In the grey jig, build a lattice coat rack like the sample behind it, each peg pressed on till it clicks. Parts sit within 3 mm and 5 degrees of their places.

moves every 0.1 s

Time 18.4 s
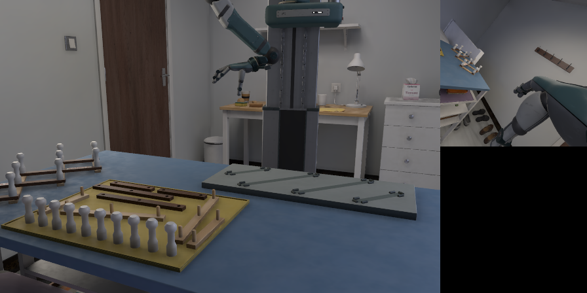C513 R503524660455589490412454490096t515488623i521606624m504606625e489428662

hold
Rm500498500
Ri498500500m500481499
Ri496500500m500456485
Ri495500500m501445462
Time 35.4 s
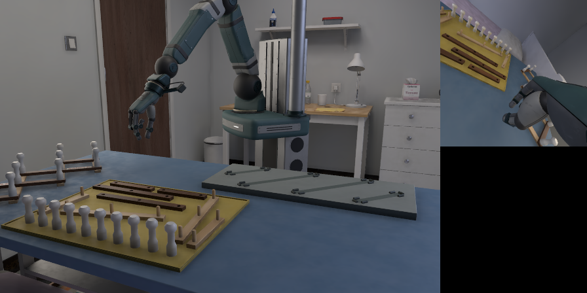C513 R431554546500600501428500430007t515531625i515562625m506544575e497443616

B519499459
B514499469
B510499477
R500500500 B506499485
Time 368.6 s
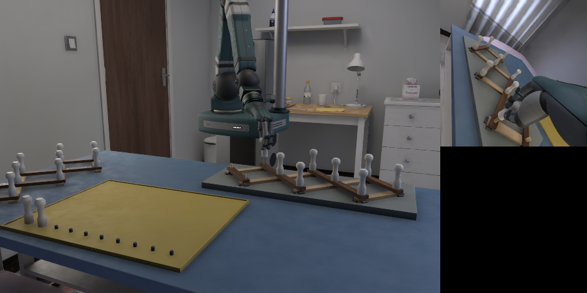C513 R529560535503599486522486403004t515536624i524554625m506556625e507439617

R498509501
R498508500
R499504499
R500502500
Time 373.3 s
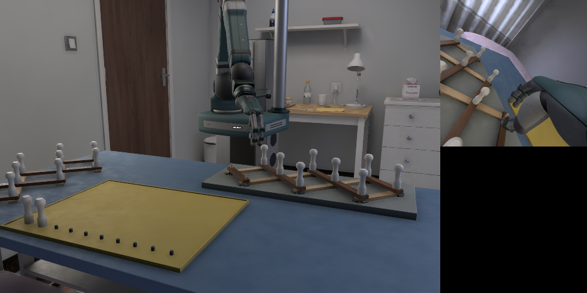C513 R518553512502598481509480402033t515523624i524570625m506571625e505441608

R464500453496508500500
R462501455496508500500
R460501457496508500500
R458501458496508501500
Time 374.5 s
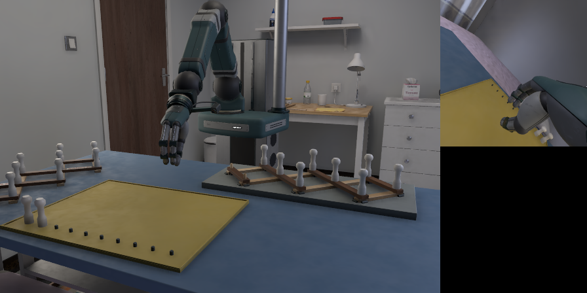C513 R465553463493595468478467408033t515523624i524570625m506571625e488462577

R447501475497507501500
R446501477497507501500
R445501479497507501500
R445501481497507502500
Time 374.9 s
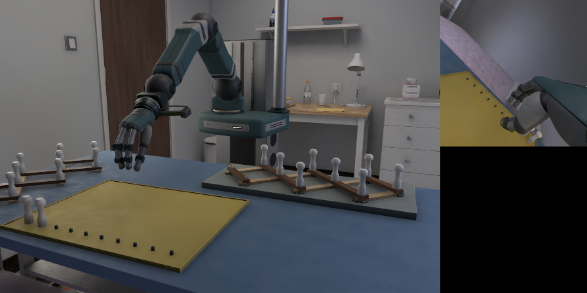C513 R443553452489593466469464412033t515523624i524570625m506571625e480472571

R444501482497506502500
R443500484497506502500
R443501486497507501500
R444503488497507501500
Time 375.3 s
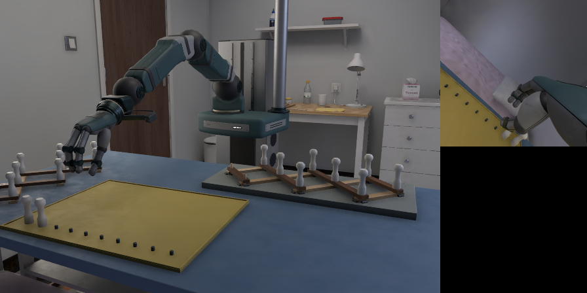C513 R420553445484592464462461416033t515523624i524570625m506571625e470486566

R447506490497506502500
R456510493497505502500
R466514495498504501500
R481514497
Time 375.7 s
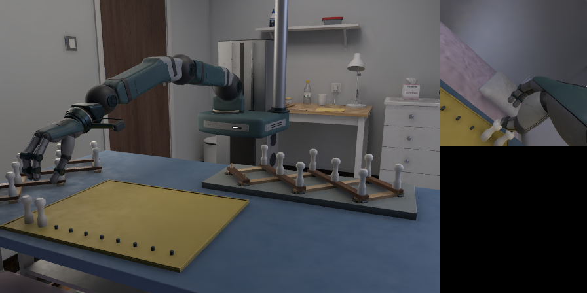C513 R401556442480591463457458420033t515523624i524570625m506571625e462506563

R492513500
R498507501
hold
hold
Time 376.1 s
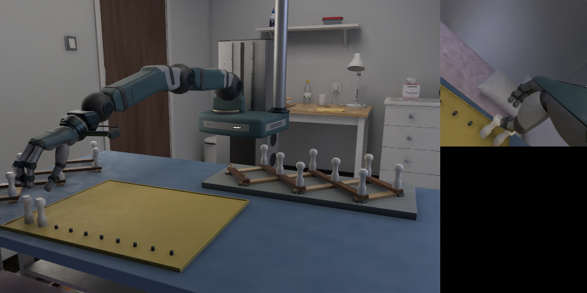C513 R399560442480591463456458421033t515523624i524570625m506571625e462511562

hold
R500507499
R500516498
R501522499
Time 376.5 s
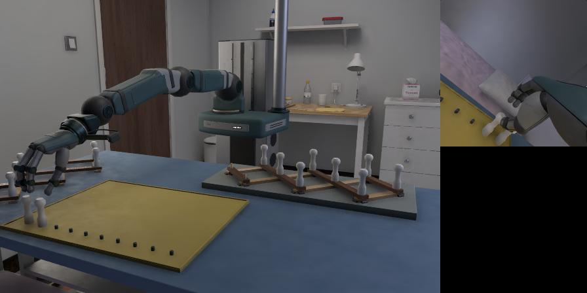C513 R399563441480591463456458421033t515523624i524570625m506571625e461514562

R501522501
R501520502
R501518502
R501513501
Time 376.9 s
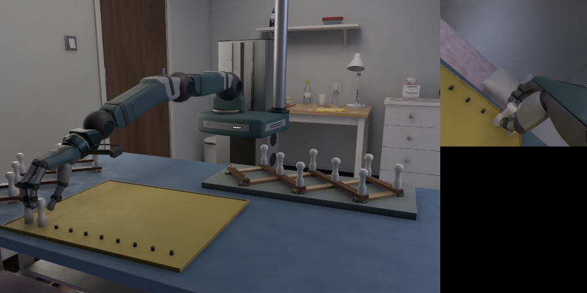C513 R400572442480591463456458421033t515523624i524570625m506571625e461518562

R501508501
hold
hold
hold
Rt500506500i500495500m500495500
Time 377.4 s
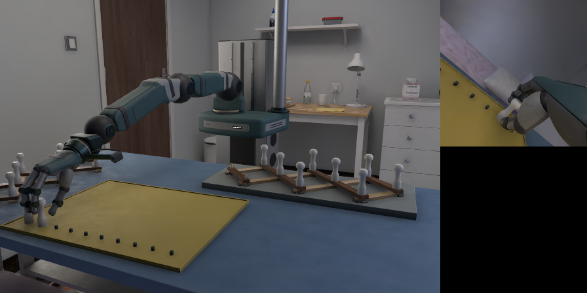C513 R400574442480591463456458421033t515523624i524570625m506571625e461518562

hold
Ri500495500m500495500
Rt500504500i500495500m500495500
Rt500504500i500495500m500495500
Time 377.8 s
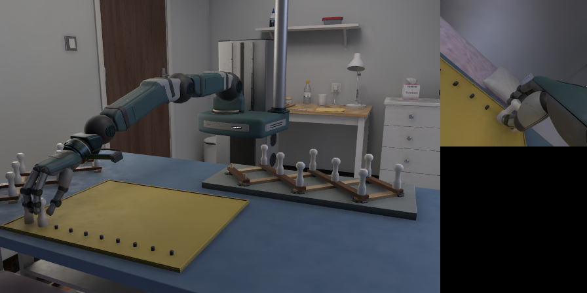C513 R400574442480591463456458421021t515529624i524564625m506564625e461518562

Rt500504500i500495500m500495500
Rt500504500i500495500m500495500
Rt500504500i500495500m500495500
Rt499504500i500494500m500495500
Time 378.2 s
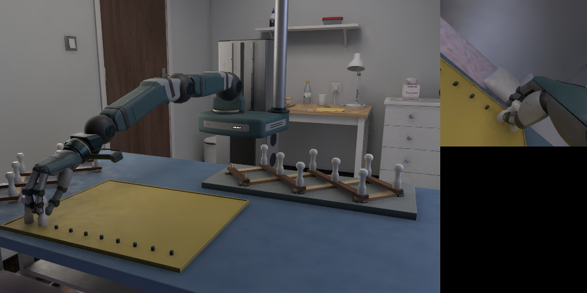C513 R400574442480591463456458421010t516533624i524558626m506558625e461518562

Rt499500500i500494500m500495500
Rt500503499i500499499m500499499
Rt501509497i499498498m500497498
Rt502515495i499497498m500496497
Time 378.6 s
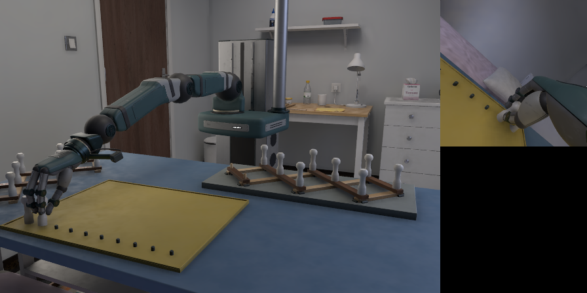C513 R400574442480591463456458421007t515534624i524555625m507557625e461518562

Rm499494497
R500497500i499496499
R500491500
R500484500
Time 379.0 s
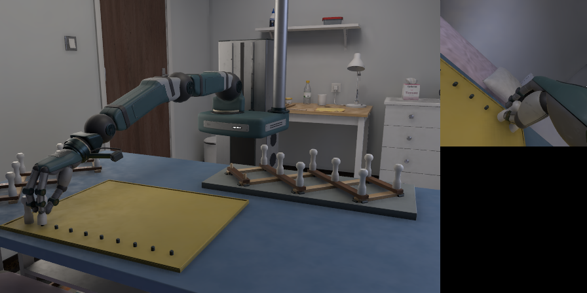C513 R400572442480591463456458421005t516536624i524555625m506556625e461517562

R500479500
R501475500
R502467500
R511462502500499500500
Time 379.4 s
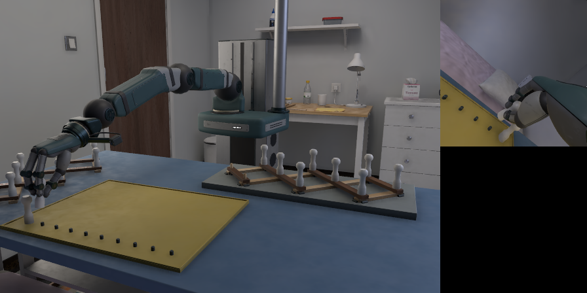C513 R400562442480591463456457421004t516536624i524555625m506556625e462509562

R526462504501497500500
R540469506502495499500t500511496i499496498m500494497
R549480508503495498500
R554491510503494498500
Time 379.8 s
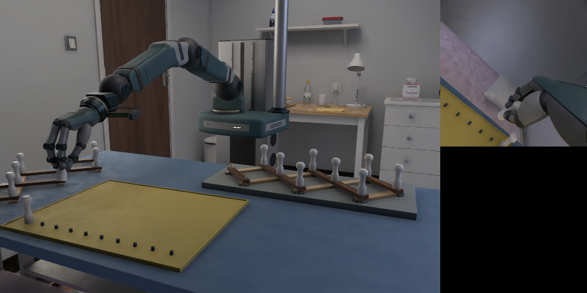C513 R415549444483591463461459418004t516536624i524554625m506556625e469488566

R556497513504493499500
R556499515504493499500
R556500516504493498500
R556500517504493498500
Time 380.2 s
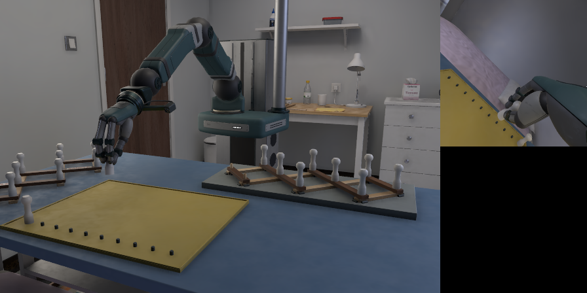C513 R438548451487593466468464412004t516536623i524554624m506556625e478473571

R555500519504493498500
R554500521503493498500t499511497i499496499
R554501523504493499500
R553500525504493499500
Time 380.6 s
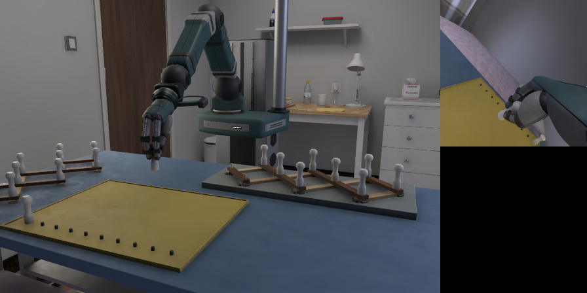C513 R461548460492595469477468408004t516536624i523554625m506556625e487462577

R551500526504493499500
R550500528504493499500
R549500530504493499500
R549500532504493499500
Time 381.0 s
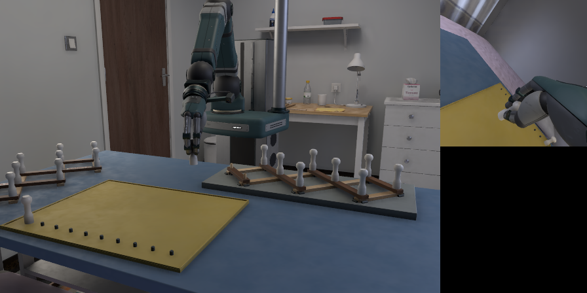C513 R481548472496596473486473405004t516536624i523554625m506556625e495454585

R548500534505493499500
R546501536505492499500
R544501537504492500500
R539505536504493500500
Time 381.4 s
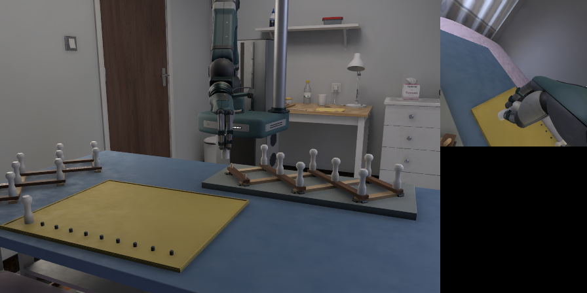C513 R500549487499598478497478402004t516536624i523554625m506556625e501447595

R534512533504494499500
R525519525503495499500
R516523515502497500500
R508521507
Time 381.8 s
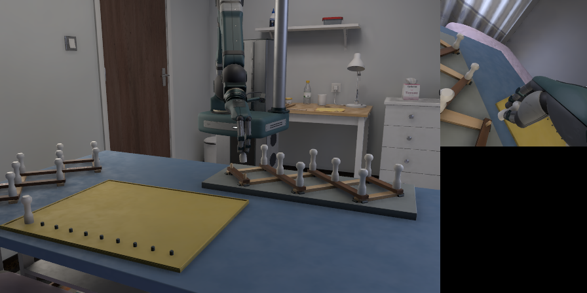C513 R511555498500598482503482402004t516536624i523554625m506556625e504446598

R504516502
R501509500
Rt498511496
hold
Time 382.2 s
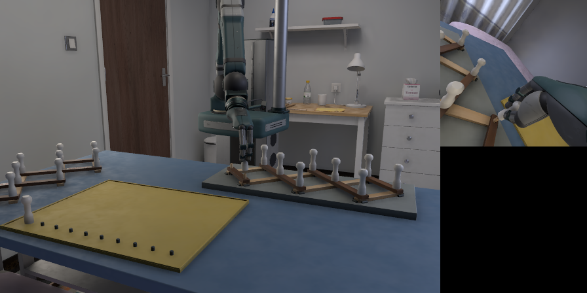C513 R511560499501598483504483402004t516536624i523554625m506556625e504447595

R500499500500500500500
hold
R500502500
R500507500
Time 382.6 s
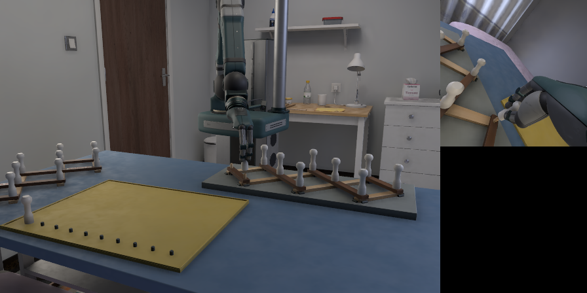C513 R511560499501598483504483402004t515536624i523554625m506556625e504447595

R500509500
R500506499
R500504500
R501502500
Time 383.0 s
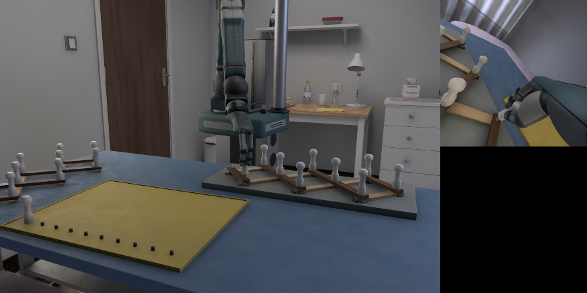C513 R511563499501598483504483402004t515536624i523554625m506556625e504448592

R501502501
hold
R500503502
R499503502
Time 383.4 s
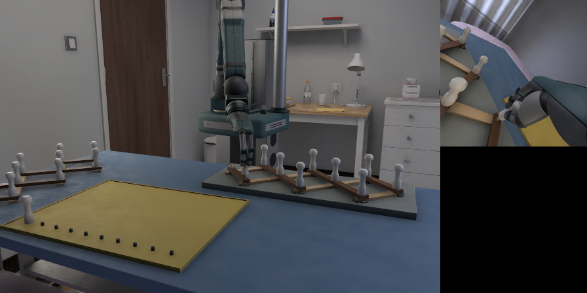C513 R512563499501598483504483402004t515537624i523554625m506557625e504449592

R499504501
R500502499
R501502499
R502503499
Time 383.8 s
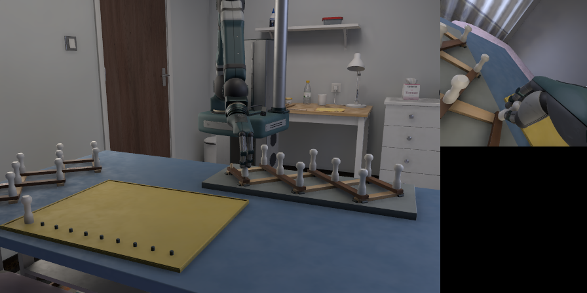C513 R512565499501599483504483402004t515537624i523554625m506557625e504449592

R501503500
hold
hold
hold
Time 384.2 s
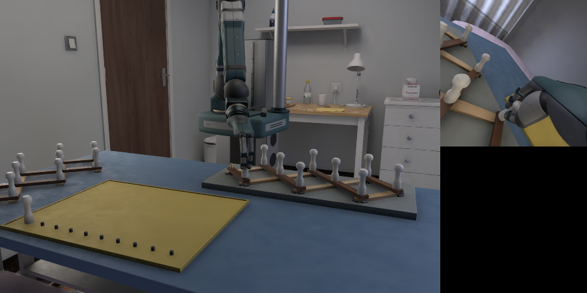C513 R512565499501598483504483402004t514536624i523554625m506557625e504449591

R500503500
R500506500t501511496i499497499
R501507500
R501508500
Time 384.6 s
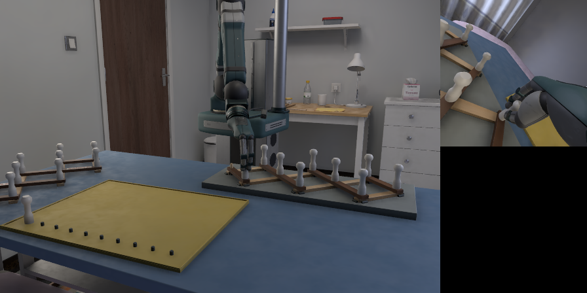C513 R512567499501598482504482402004t515537623i523554625m506556625e504450590

R500510499500500500500
R500511499
R500511500
R500512499t502511497i499496498m500494498
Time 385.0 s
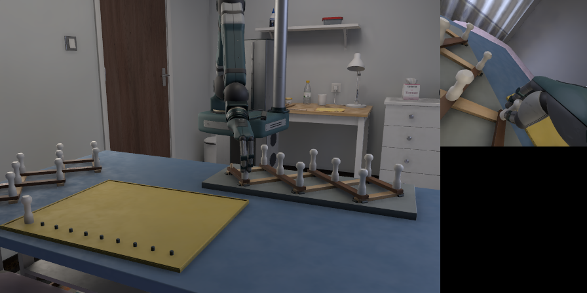C513 R512568499501598482504482402004t515537623i523554625m506557625e504451589

R500512499
hold
hold
R500505499t500505499i500498500m500497499
R501499500500500500500t500499500i500499500m500499500
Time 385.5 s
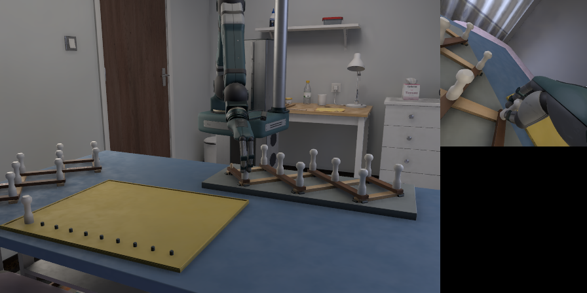C513 R512568499501598482504482402004t515537623i523555625m506557625e504451589

R501498499t500497500i500502500m500502500
Rt500496500i500504500m500504500
R500500500t500489500i500513500m500512499
Rt500486501i500514501m500512500
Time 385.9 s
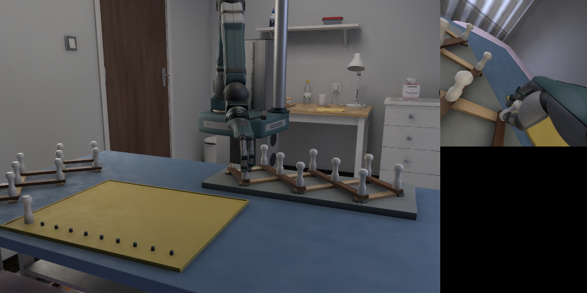C513 R512567499501598482504482402015t515531623i524560625m506563625e504450590

Rt500490501i500510500
Rt500497500
hold
R500498500t500501500i500501500
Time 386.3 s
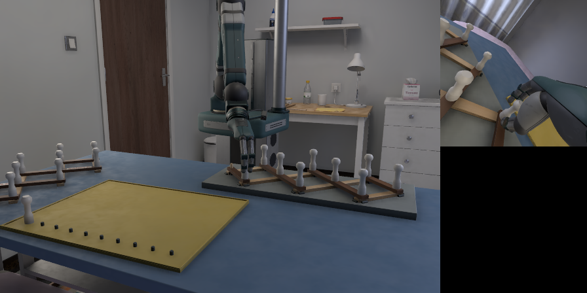C513 R512567499501598482504482402033t515523624i524570625m506571625e504450590

R500488500
R499477499
R494469495499501500500
R488467487499503500500
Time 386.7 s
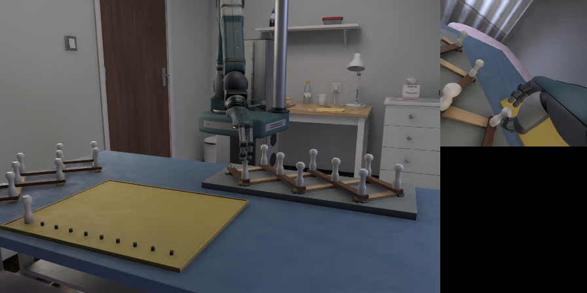C513 R510557498501598481503481402033t515523624i524571625m506571625e504447595

R477477475498505500500
R467490467497506500500
R460498463496507500500
R457499464496508500500
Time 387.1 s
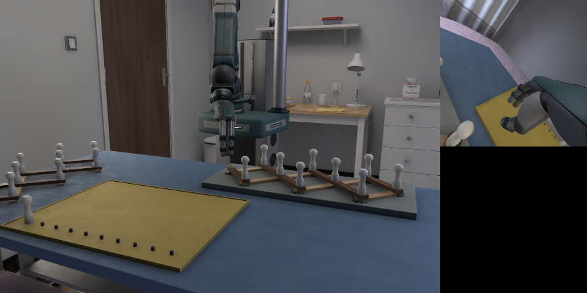C513 R497553484499597477494477403033t515523624i524571625m506571625e500449591

R455500466496508501500
R454500468495507501500
R452501469495507501500
R451500471496507501500
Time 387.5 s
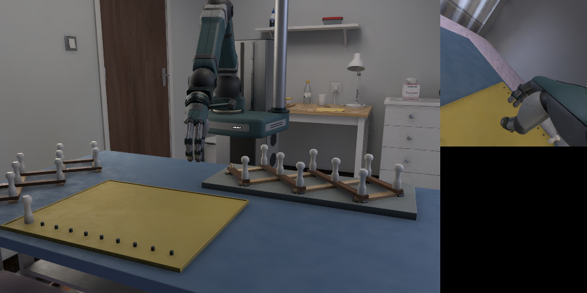C513 R478553470495596472484471406033t515523624i524571625m506571625e494456583

R450500473496507501500
R450500475496507501500
R449501477496507501500
R448501479496507501500
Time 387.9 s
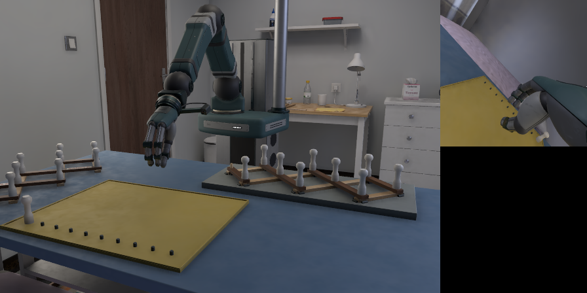C513 R457553459491594468475467409033t515523624i524571625m506571625e486464576

R447501481496507501500
R446500482496507501500
R446500484496507502500
R446500486496506502500
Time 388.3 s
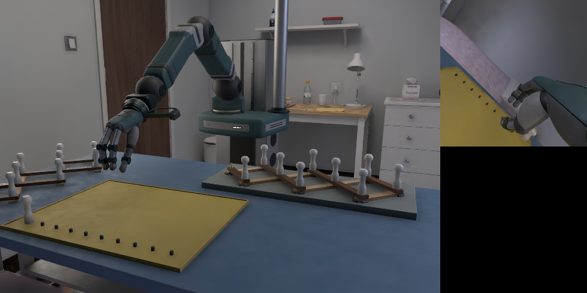C513 R435553452486593465467462414033t515523624i524571625m506571625e478474570

R446500488496506502500
R445501489497507501500
R444501491497507501500
R444501493497506502500
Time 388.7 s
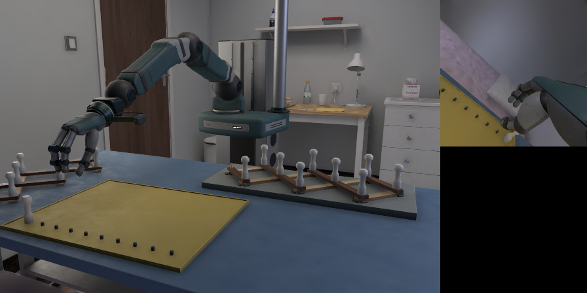C513 R412553447482591463459458419033t515523624i524571625m506571625e469486567

R447503494497506502500
R450505496497506502500
R459510498497505502500
R470513499
